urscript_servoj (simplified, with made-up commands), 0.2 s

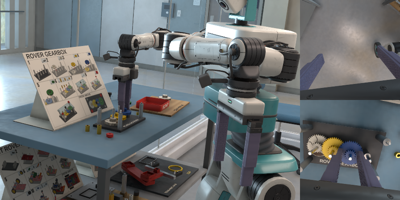R joints 77 67 -79 120 -95 91 -88, 384 -295 911, 0 0 -100, -64 -77 0, 34. L joints 94 -7 82 109 83 96 77, 314 517 994, 0 0 -100, 0 -100 0, 128. Torso joints 366. Base. Camera 756 1340 1351, -27 -93 -23, -96 26 8
right: servoj([1.3442, 1.1780, -1.3825, 2.0976, -1.6544, 1.5943, -1.5365])
right: rq_move(187)
left: servoj([1.6472, -0.1274, 1.4363, 1.9050, 1.4512, 1.6816, 1.3519])
left: rq_move(0)
set_torso([0.366])
set_base([0.000, 0.000, 0.0000])

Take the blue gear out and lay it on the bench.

right: rq_move(254)
